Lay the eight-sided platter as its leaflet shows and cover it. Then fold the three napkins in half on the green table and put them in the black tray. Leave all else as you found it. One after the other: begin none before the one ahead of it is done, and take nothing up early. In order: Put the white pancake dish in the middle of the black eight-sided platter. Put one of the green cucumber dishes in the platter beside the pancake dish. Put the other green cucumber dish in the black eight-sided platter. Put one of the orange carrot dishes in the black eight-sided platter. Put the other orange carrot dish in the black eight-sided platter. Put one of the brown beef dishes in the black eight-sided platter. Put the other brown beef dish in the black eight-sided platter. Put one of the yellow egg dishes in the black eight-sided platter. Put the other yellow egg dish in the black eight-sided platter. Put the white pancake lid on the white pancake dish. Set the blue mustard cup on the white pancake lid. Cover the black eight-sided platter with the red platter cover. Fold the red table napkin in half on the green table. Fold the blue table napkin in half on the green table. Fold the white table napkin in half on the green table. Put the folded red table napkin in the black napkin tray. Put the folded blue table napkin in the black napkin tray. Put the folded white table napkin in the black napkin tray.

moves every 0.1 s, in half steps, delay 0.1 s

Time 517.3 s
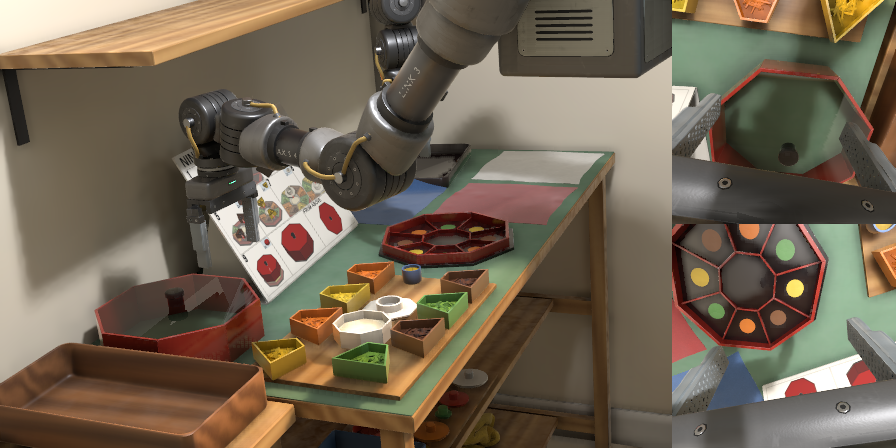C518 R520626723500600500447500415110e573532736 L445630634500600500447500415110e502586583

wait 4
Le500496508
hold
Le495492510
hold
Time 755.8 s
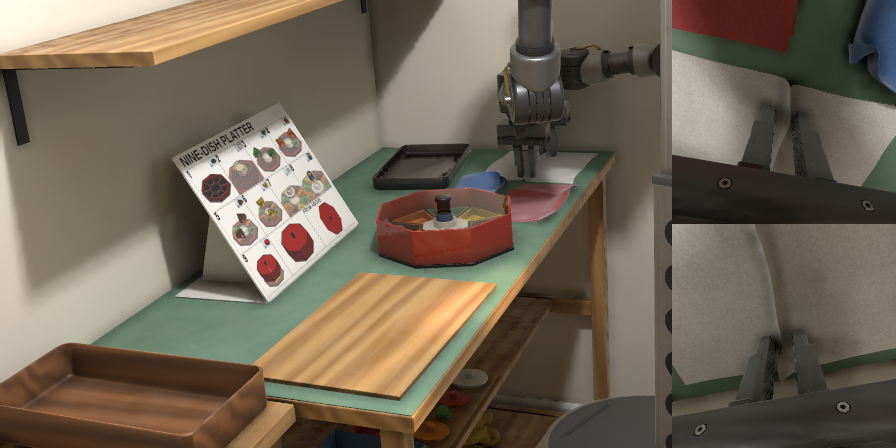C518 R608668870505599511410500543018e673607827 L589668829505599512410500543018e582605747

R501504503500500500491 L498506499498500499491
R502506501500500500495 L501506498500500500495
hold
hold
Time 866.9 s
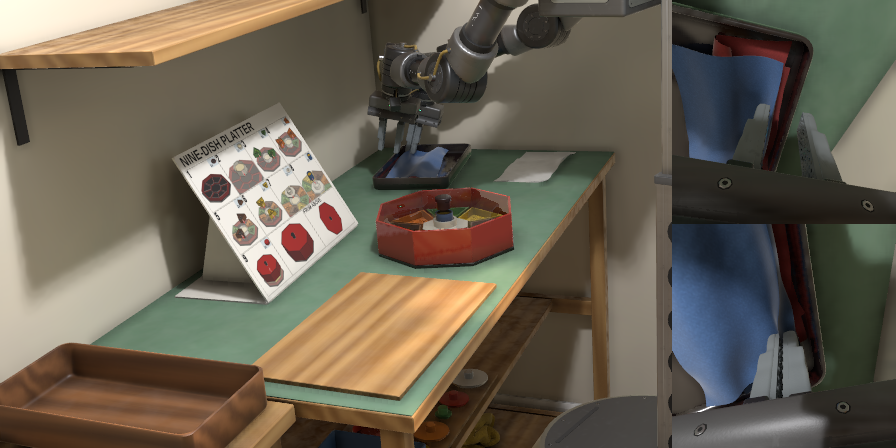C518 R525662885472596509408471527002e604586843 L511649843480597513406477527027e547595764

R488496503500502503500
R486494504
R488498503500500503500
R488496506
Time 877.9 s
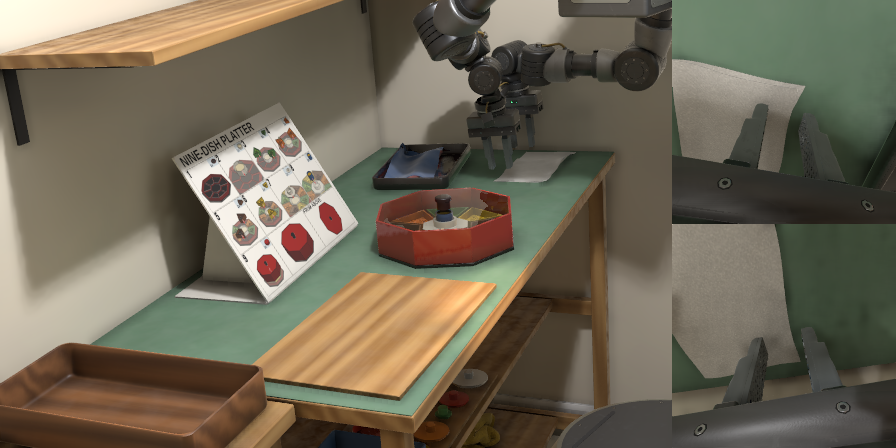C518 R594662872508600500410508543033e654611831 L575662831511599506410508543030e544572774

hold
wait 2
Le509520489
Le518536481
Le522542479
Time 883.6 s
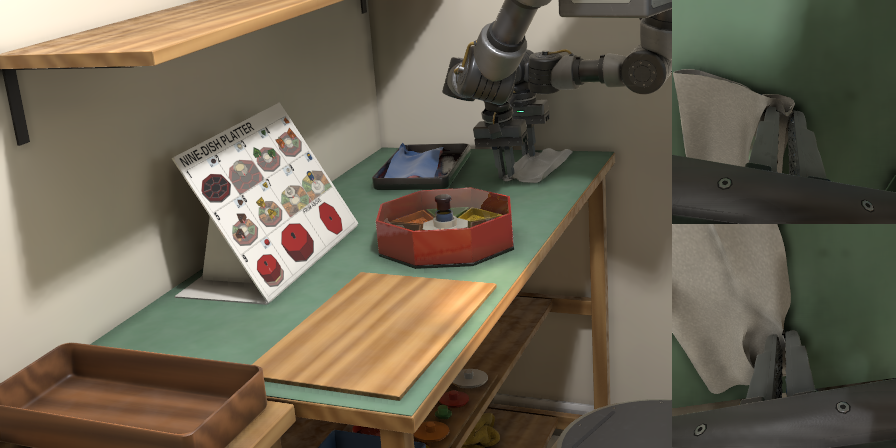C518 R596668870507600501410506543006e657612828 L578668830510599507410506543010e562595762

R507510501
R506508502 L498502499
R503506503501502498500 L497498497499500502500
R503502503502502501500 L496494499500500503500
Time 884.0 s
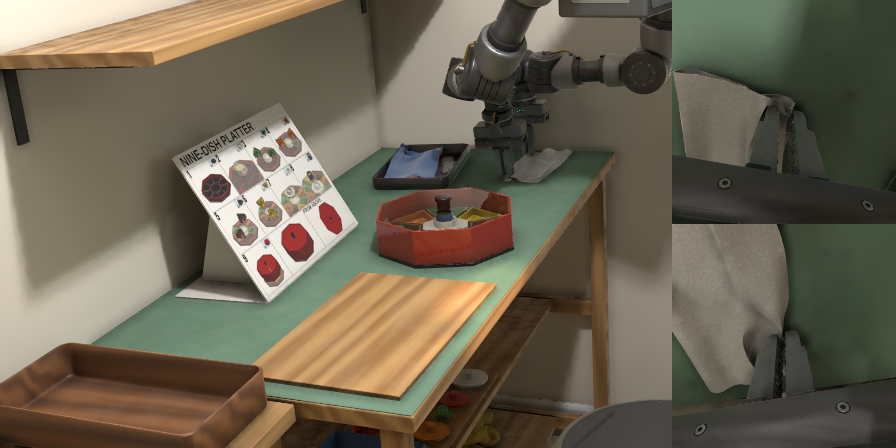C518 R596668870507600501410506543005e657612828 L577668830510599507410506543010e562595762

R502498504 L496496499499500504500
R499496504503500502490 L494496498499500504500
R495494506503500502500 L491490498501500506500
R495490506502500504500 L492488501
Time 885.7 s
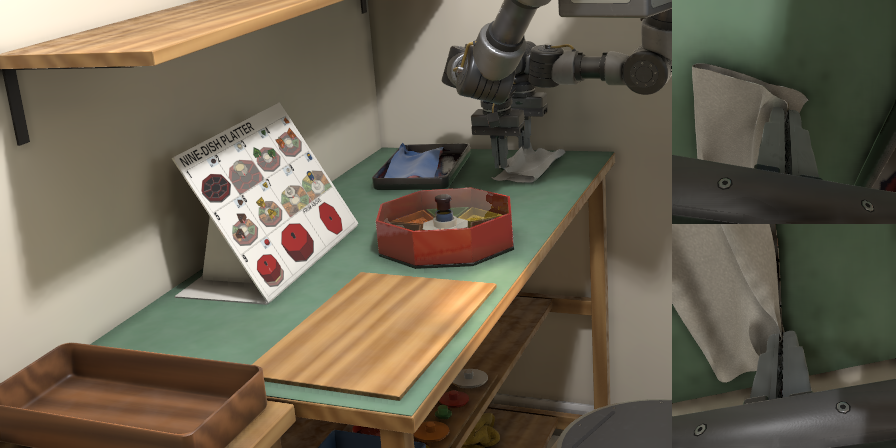C518 R594663871501600503410499543002e658612828 L574662831503599510410498543002e561595762

R491488505 L489492504500500503500
R488488506502500504500 L488490503502500504500
R488486506503498505500 L488488503502500504500
R486486504503498505500 L488490503502500504500
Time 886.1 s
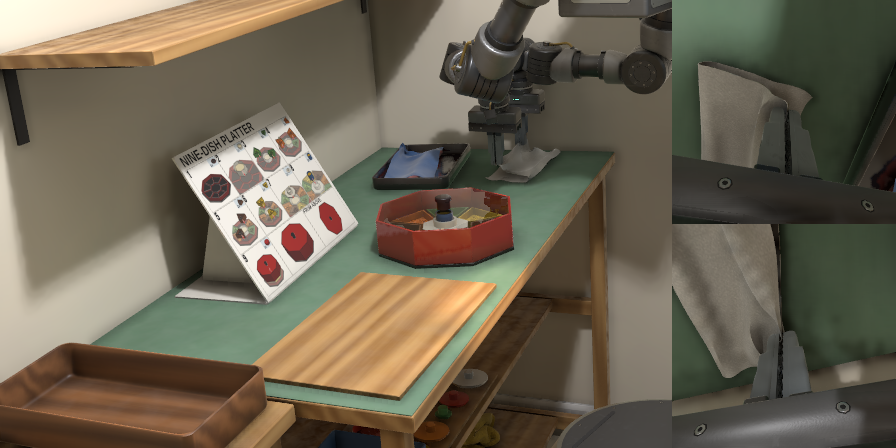C518 R592661872499600505410497543002e657612828 L572660831501599511410496543002e561594763

R488488503 L489492504
R490490502502500504500 L490492502500498503500
R493492502 L492494504500498503500
R494494501 L495496503500500503500
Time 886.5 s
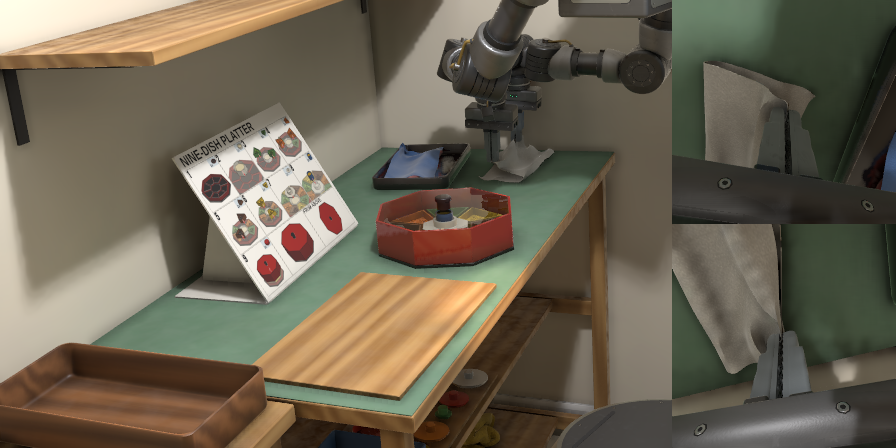C518 R589658873495600506410493542002e657612828 L570658832499599512410494542002e560594763

hold
R500500500 L500498500
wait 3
R500502500 L500502500
R499504502 L500504500
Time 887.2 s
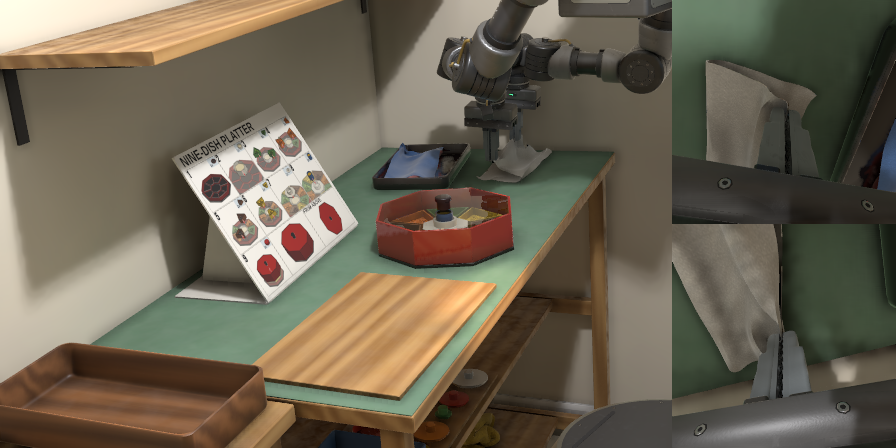C518 R589657873495600507410493543002e656612829 L570658833498599512410493543002e560593763

R497506500 L497508500498500499500
R496510502 L496510502497500498500
R496514502 L496512502495500496500
R493516502500500497500 L498514503
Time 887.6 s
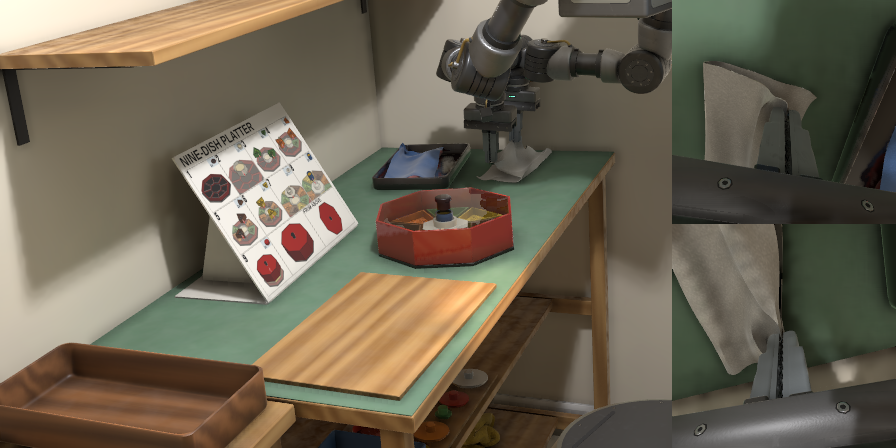C518 R588659873495600506410493543002e656612828 L569659833499599511410494543002e559593764

R493516502 L497514503494500498500
R495514503 L496514502494500498500
R496514502 L498512503
R496512502 L497514503497500497500
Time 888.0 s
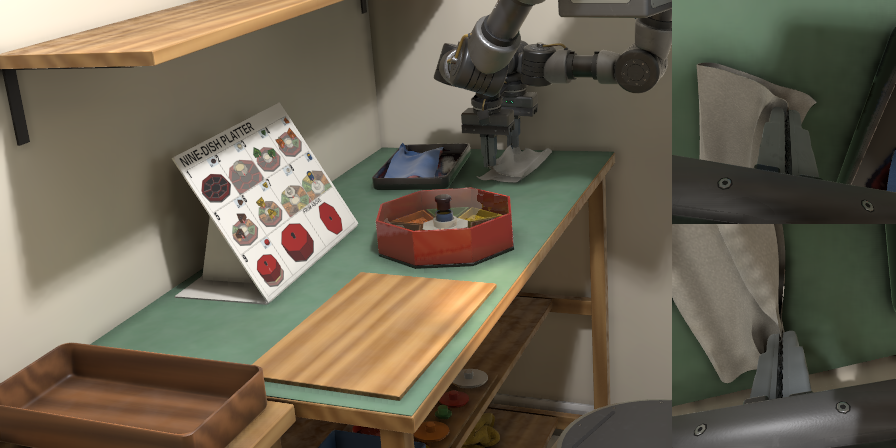C518 R587662873496600506410494543002e654611828 L568662833501600507410497543002e559591766

R497512500 L499512502495500496500
R496512502 L497510500
R496510502 L499510502497500498500
R497508500 L499508502497500497500
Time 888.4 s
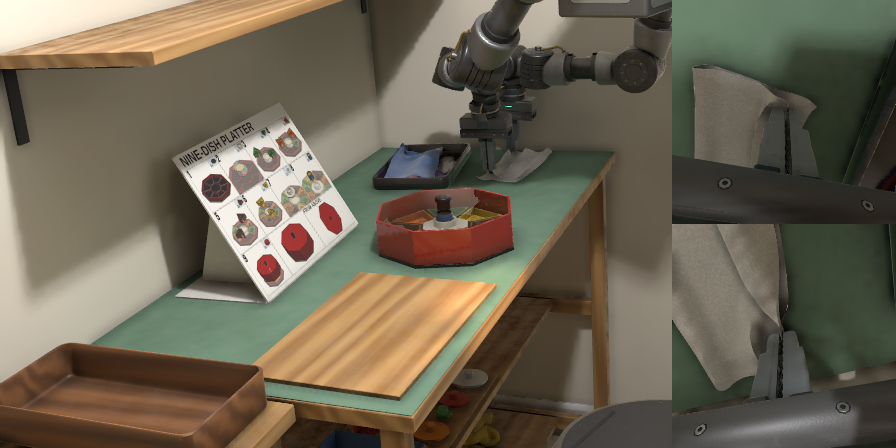C518 R587665874496600506410494543002e653611828 L568665834503600505410500543002e559589768

R500506500
L500502500
R500502500
hold
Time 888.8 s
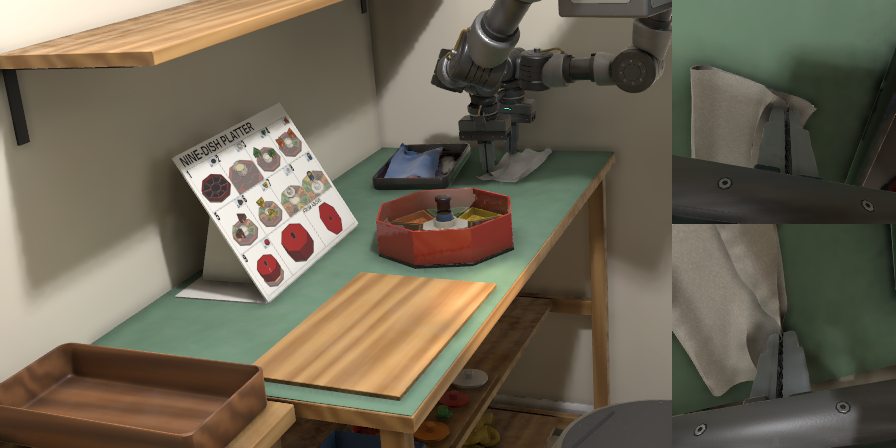C518 R586666874496600506410494543002e652611828 L568666834504600503410502543002e559588769

hold
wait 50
L499500502500500500506
hold
L496498502501500498506
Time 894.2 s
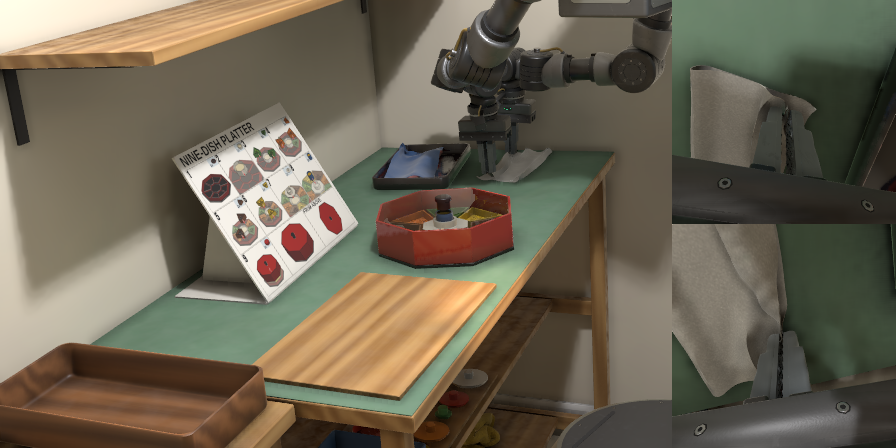C518 R586666874496600506410494543002e652611828 L568666834504600503410502543006e559588769

L496498502
L495496503500500500505
L498494503
L498492503500500500505
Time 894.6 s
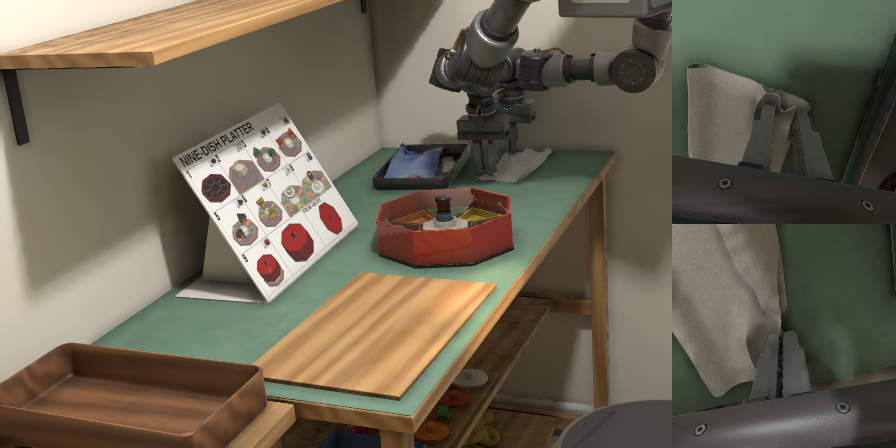C518 R586666874496600506410494543002e652611828 L567665835504600504410502543017e559588769

L499490502
L499488502499500502504
L502490501
L503492502500500500505
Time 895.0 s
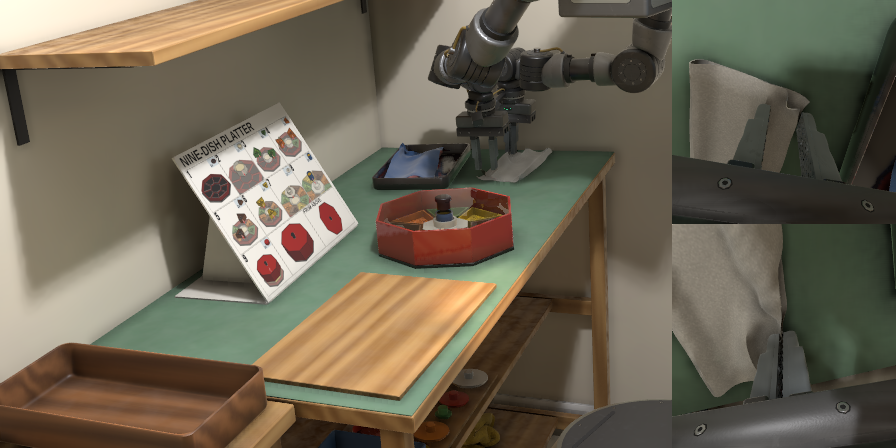C518 R586666874496600506410494543002e652611828 L567663835504600503410502543026e558587770

L504498501
L506502502499500502503
L506506502
hold
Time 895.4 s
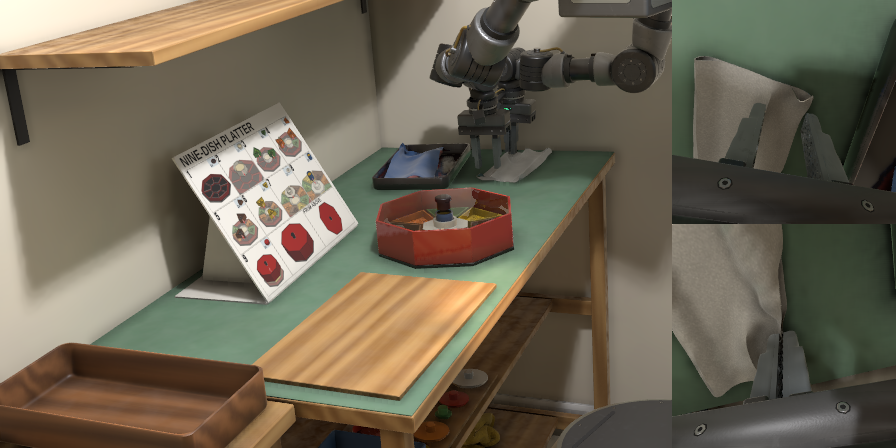C518 R586666874496600506410494543002e652611828 L568663836503600503410502543034e559587771

L503504500
L503502500
hold
hold
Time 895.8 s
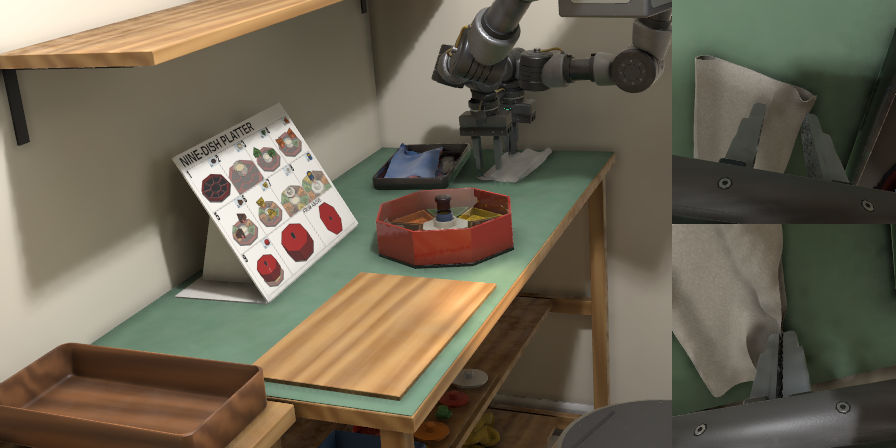C518 R586666874496600506410494543002e652611828 L568664836503600503410502543034e560587771

hold
L499502502500500500503
L499504502
L498506503
L496508502
L495508503
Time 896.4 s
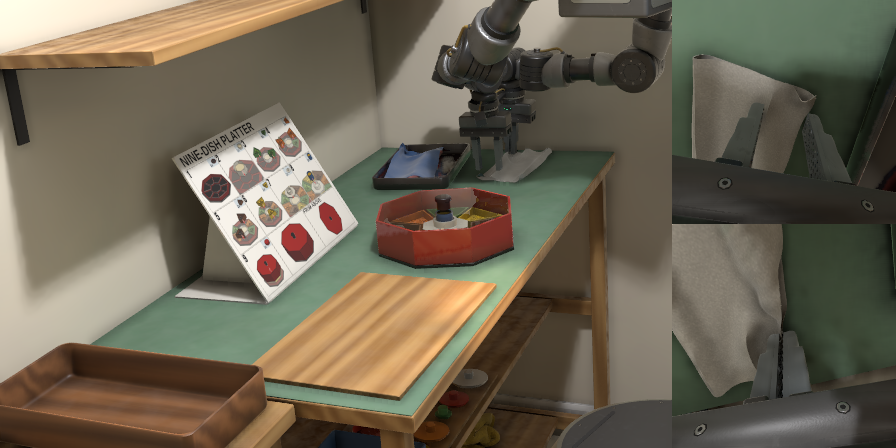C518 R586666874496600506410494543002e652611828 L568664836503600503410502543037e560587771

L495510503
L496510505
L498508503
L498506503
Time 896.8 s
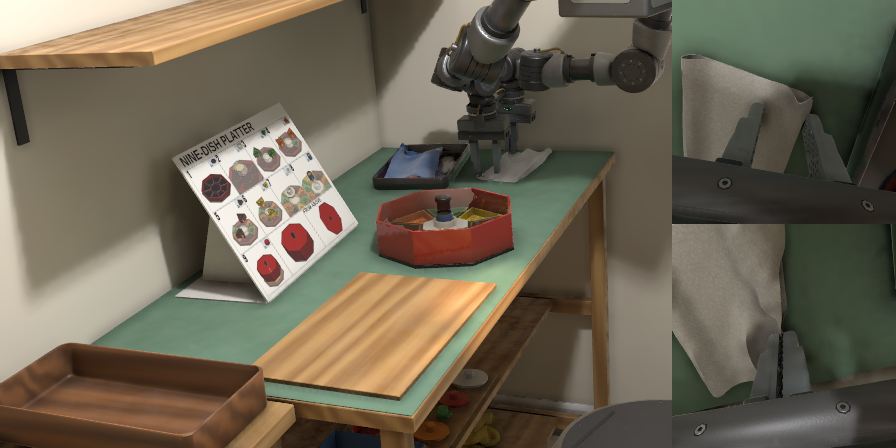C518 R586666874496600506410494543002e652611828 L567666837503600503410502543037e560586772

L499504502498500499500
L499502502
hold
hold
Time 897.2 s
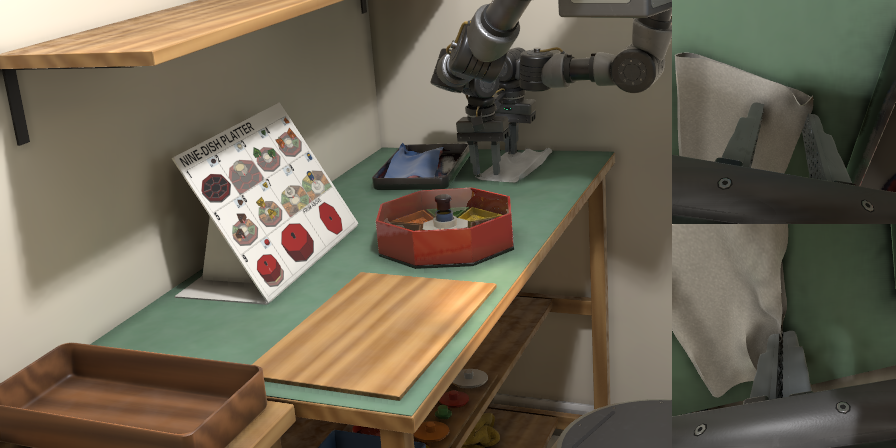C518 R586666874496600506410494543002e652611828 L567667837504600502410502543037e560585773

hold
L501502498
L500504500
L500506500
L500506500
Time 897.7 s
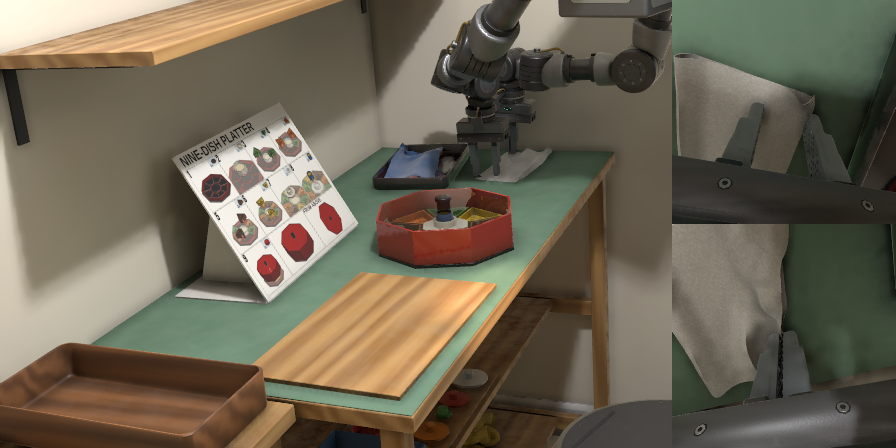C518 R586666874496600506410494543002e652611828 L567668837504600502410502543037e560585773

L500506500
L500506500
L500508500
L500506500
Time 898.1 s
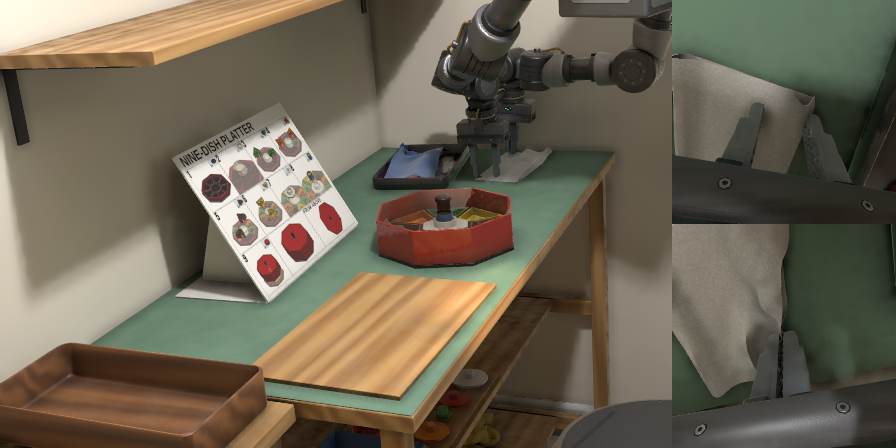C518 R586666874496600506410494543002e652611828 L567668837503600502410502543037e560585773

L501506498500500500496
hold
L504504498500500500490
L505506497
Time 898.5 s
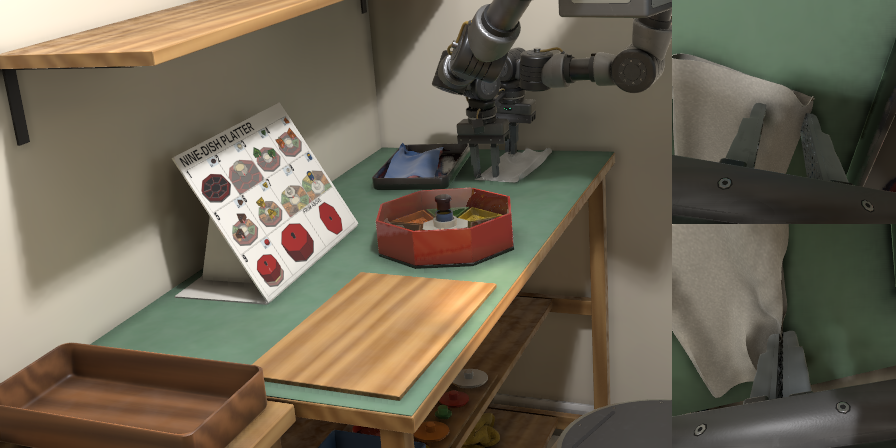C518 R586666874496600506410494543002e652611828 L567668837503600502410501543028e560586773

L507506495500500497497
L507506495
L507506495498500499495
L507506495
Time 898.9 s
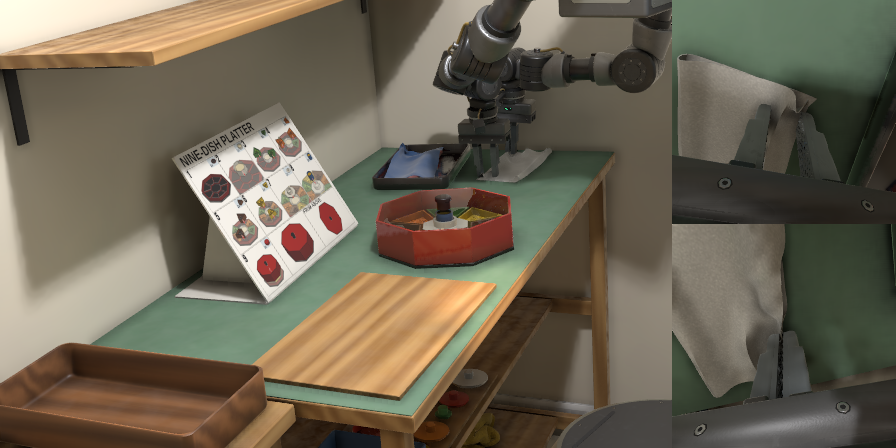C518 R586666874496600506410494543002e652611828 L568668837503600502410502543021e560586772

L508506493498502499495
L508504493
L507506495501500498496
L505506497
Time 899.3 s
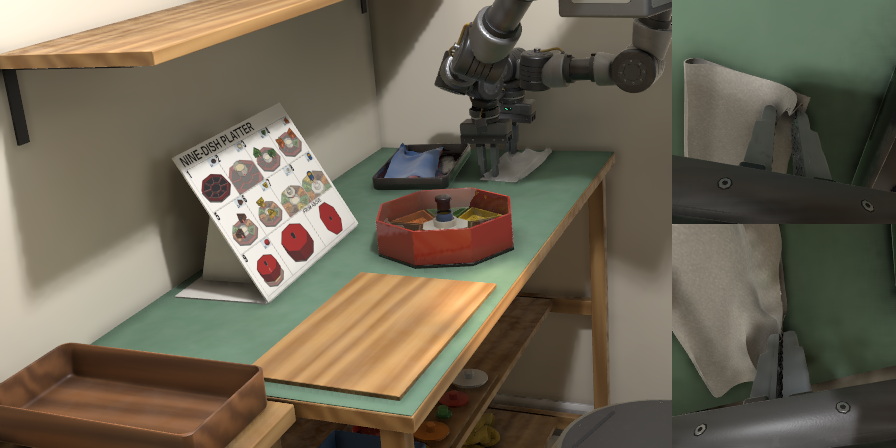C518 R586666874496600506410494543002e652611828 L569668836503600502410502544012e561586772

L508506496498500499494
L509506495498500499494
L508504496
hold
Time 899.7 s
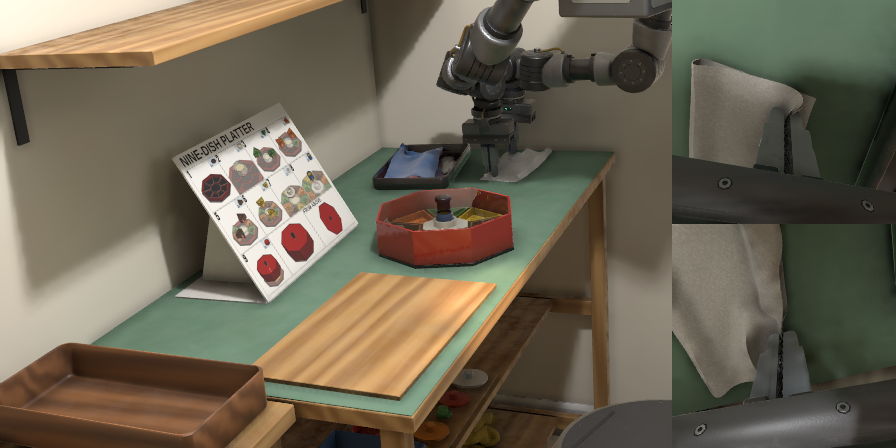C518 R586666874496600506410494543002e652611828 L570668836503600502410502543003e561587772

L504506495498500499495
L502506497
hold
hold
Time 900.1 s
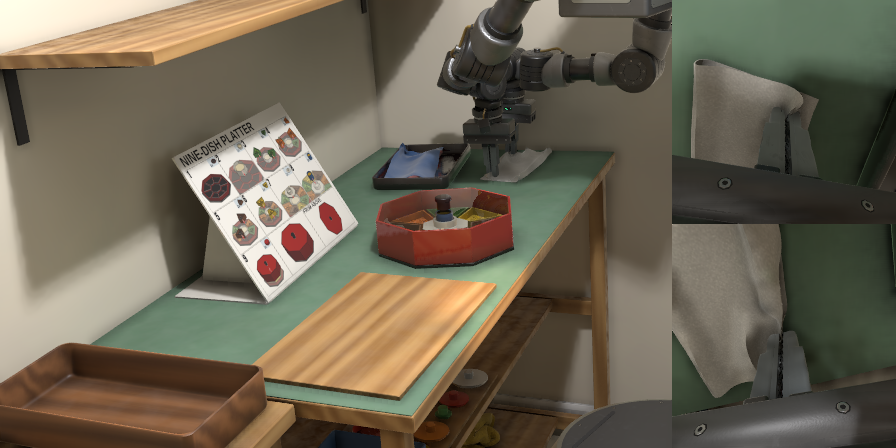C518 R586666874496600506410494543002e652611828 L570668836503600502410502543002e561587771

L502504497
L502502497501500498500
L505502497
L505500497
L505498497
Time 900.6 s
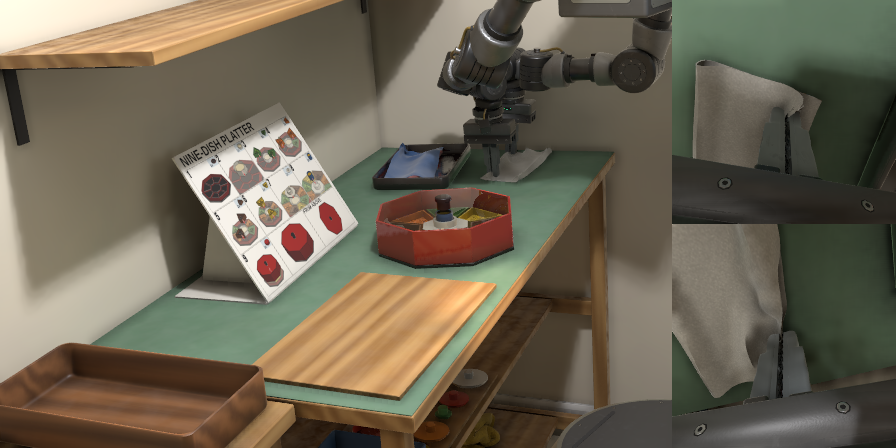C518 R586666874496600506410494543002e652611828 L570668835503600503410502543002e561588771

L505498497
L508498496
L511500496
L511500496
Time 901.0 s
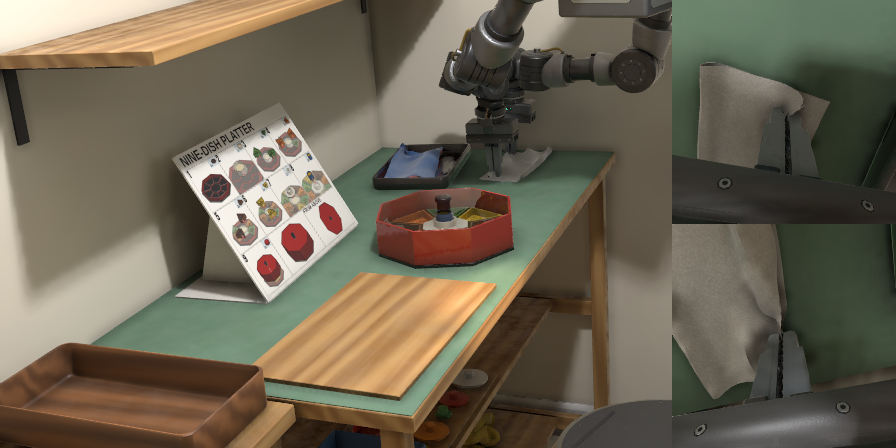C518 R586666874496600506410494543002e652611828 L572668835503600502410502543002e562589770

L509500495
L505502497
L504504498
hold
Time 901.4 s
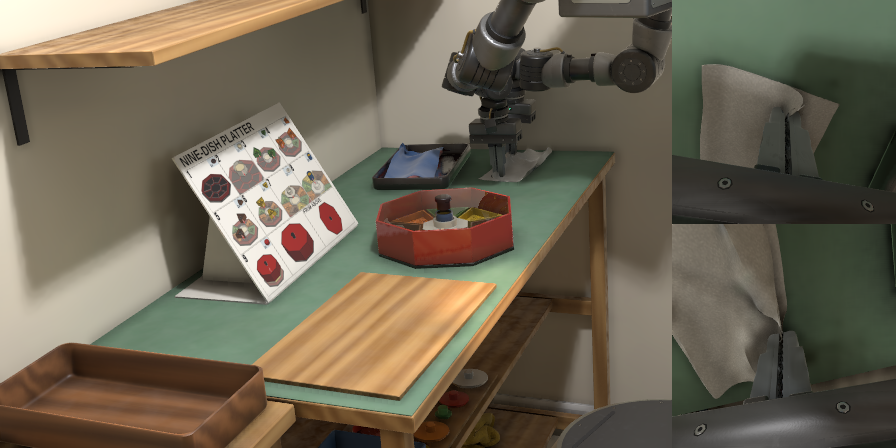C518 R586666874496600506410494543002e652611828 L574668834503600502410502543002e562590769

L500502500
L500502500
hold
hold
hold
L500504500
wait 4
L500504500500500500510
L497502500500500500507
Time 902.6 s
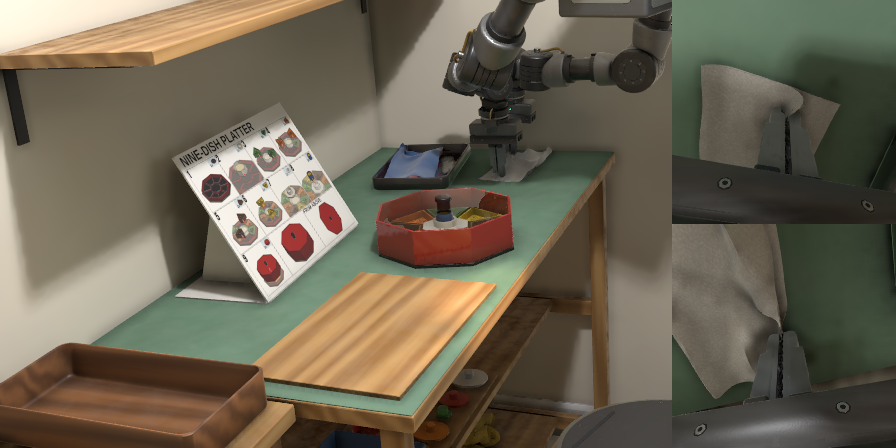C518 R586666874496600506410494543002e652611828 L574668834503600502410502543002e563590769

L495502503500500500512
L492504504
L492502504500498500512
L492504501
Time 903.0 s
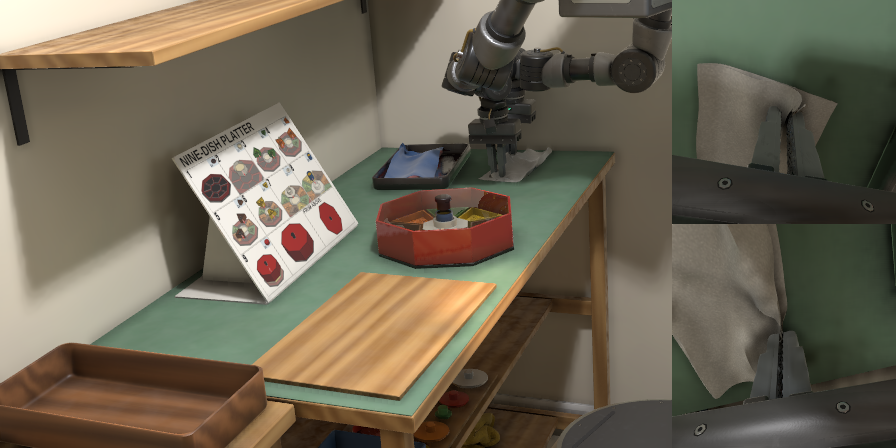C518 R586666874496600506410494543002e652611828 L573668834503600502410502543013e562589770

L492504501498500499506
L490504502
R499502502 L492504504500500500507
L492504504
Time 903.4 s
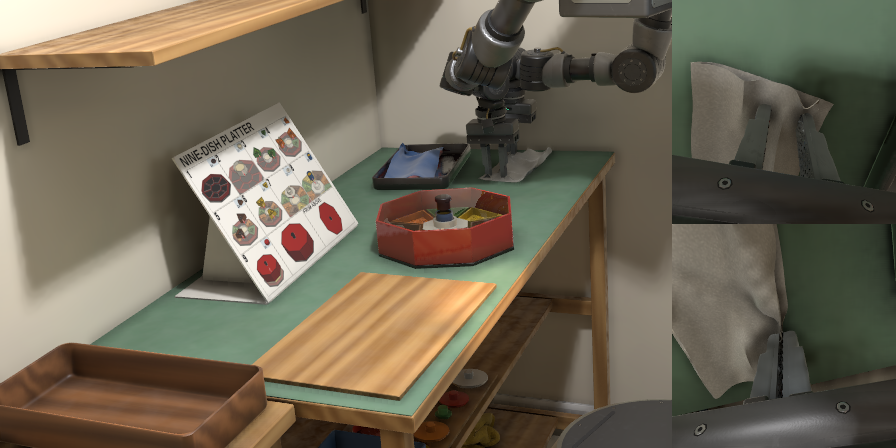C518 R586666874496600506410494543002e652611828 L572668835503600502410502543025e562588771

L493504502
hold
hold
hold
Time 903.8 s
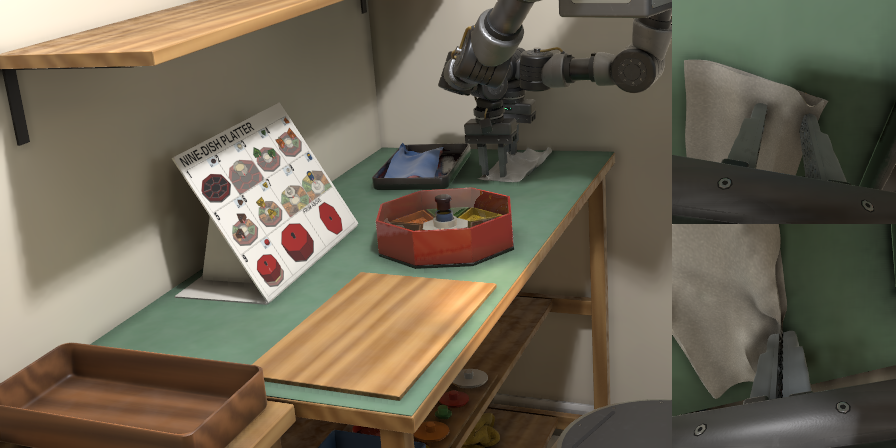C518 R586666874496600506410494543002e652611828 L571668835503600502410502543032e562588771

R500500500 L497502500
R500498500 L497498500
R500496500498500499500 L496494502501500498500
R500492500 L496488502
R503488500 L497484500501500498500
R504486498 L499482502503500500500
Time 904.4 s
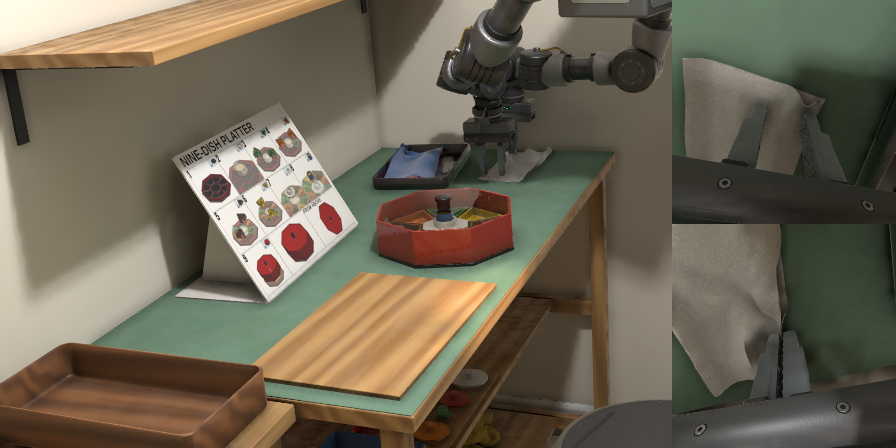C518 R586665874497600506410495543002e652611828 L570667836504600503410502543032e561588770

R504484498498500499500 L499484504
R504484498 L498488506501500498503
R504484498 L495490509503500497500
R507484498 L495494509503500497504
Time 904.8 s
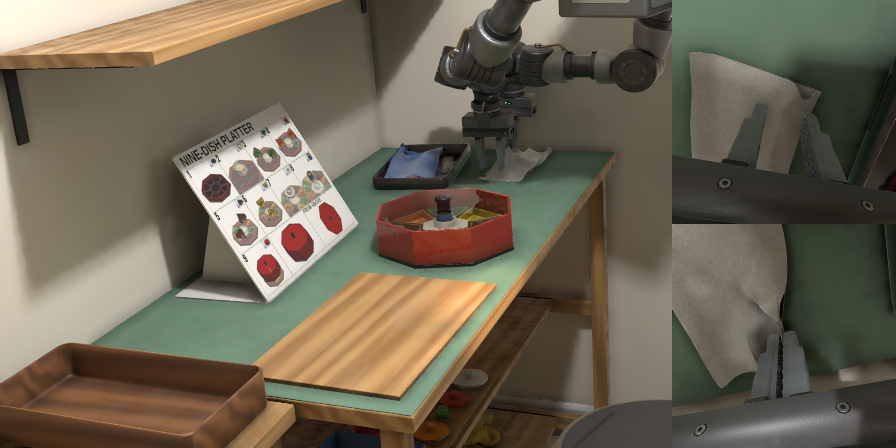C518 R587662874497600505410495543002e653611829 L570664836504600504410502543032e560588770

R508484496 L495496509
R507484495 L495496509501500498500
R505486497 L495496509502500497500
R504488498 L495496509
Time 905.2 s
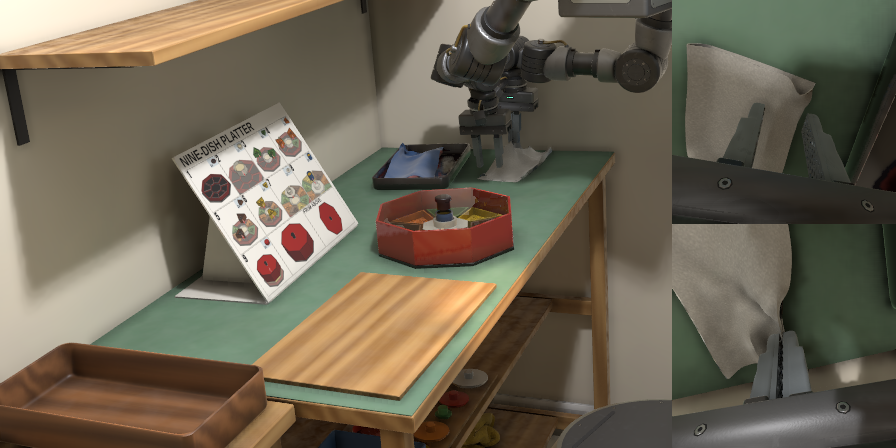C518 R588659873497600505410495543002e654611829 L569663838506600505410503543036e560587771

R504490498 L497496507
hold
hold
L500500500
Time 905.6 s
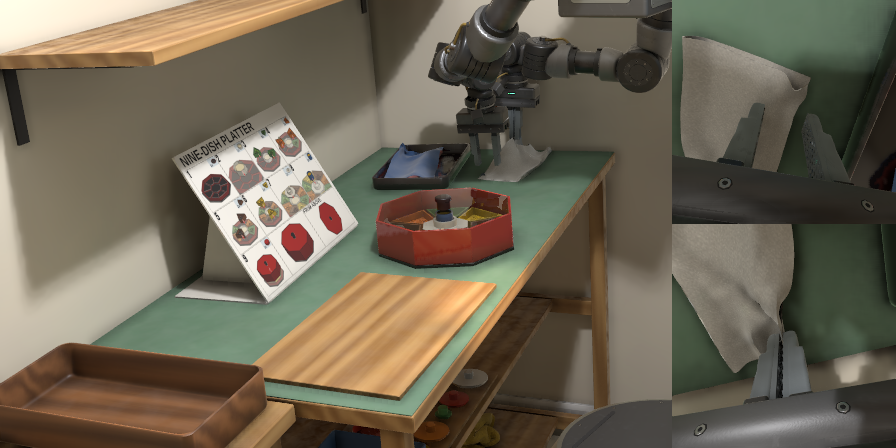C518 R589657873497600505410495543002e655611830 L568662840507600506410504543036e559586772

R500498500
hold
hold
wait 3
L500502500
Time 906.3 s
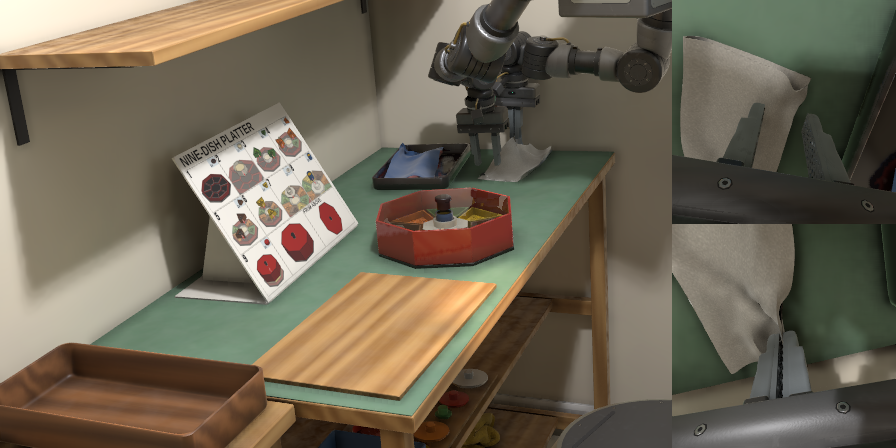C518 R589657873497600505410495543002e655611830 L568662840507600506410504543036e559585772

L500504500
L502506501
L500506503
L499508504
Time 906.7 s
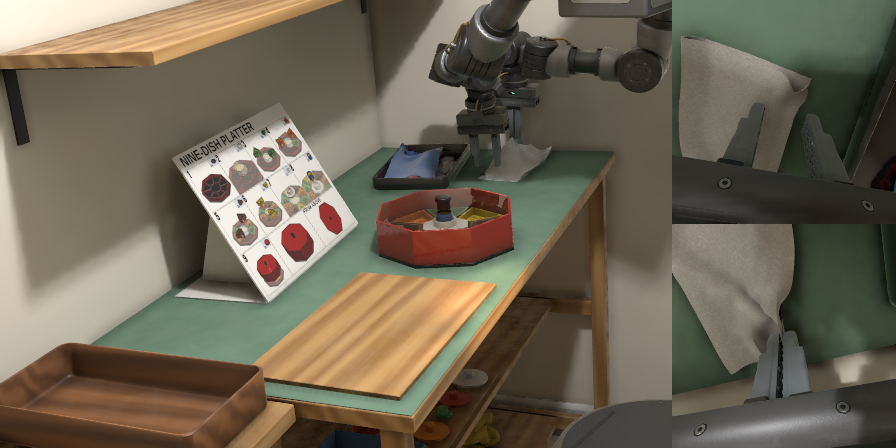C518 R589657873497600505410495543002e655611830 L568663840507600506410504543036e559585772

L499510504
L500512503
L502512504498500499500
L500512503
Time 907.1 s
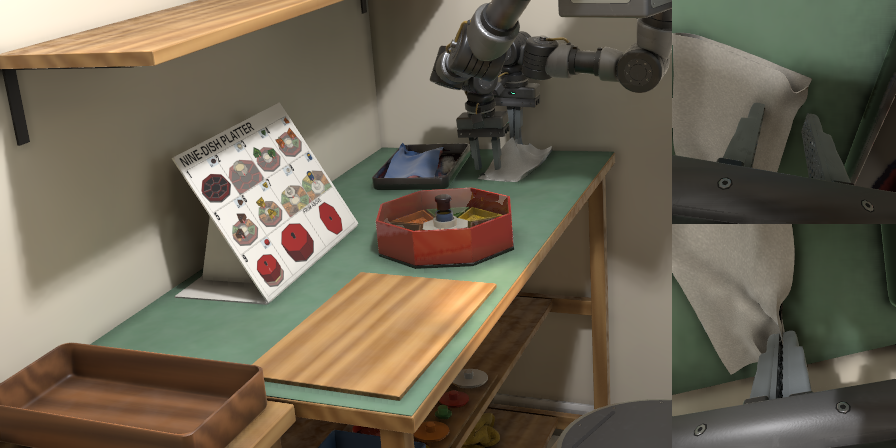C518 R589657873497600505410495543002e655611830 L568665841507600506410504543036e560585773

L500508503
L500506503
hold
hold
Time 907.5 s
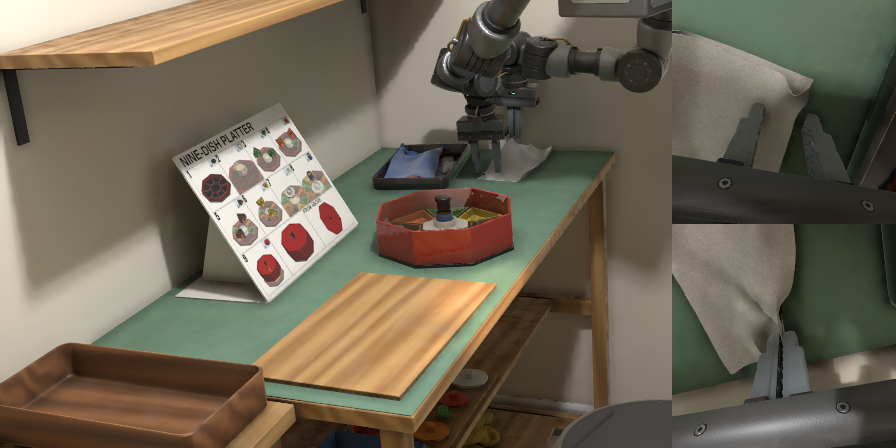C518 R589657873497600505410495543002e655611830 L568667841508600505410505543036e561584775

L500500500
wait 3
L500500500
L500504500500502503500
L500506500
L500506500
L500504500
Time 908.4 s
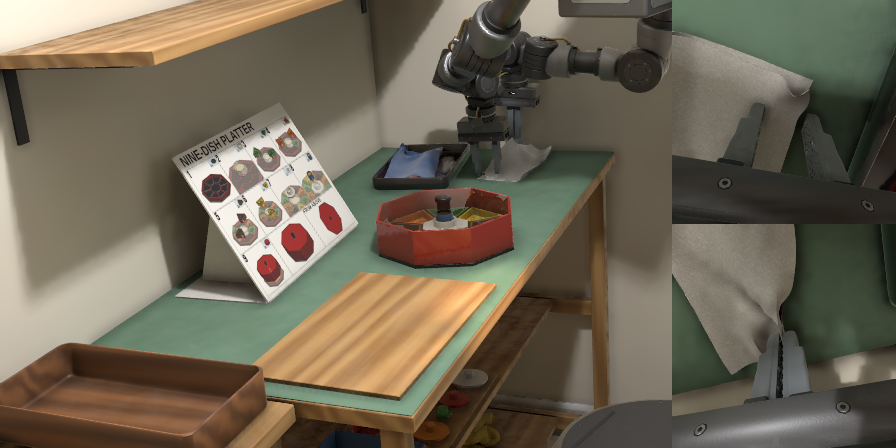C518 R589657873497600505410495543002e655611830 L568668841506600505410503544036e561584775

L502504501
L502506501
hold
L503506500501500498494
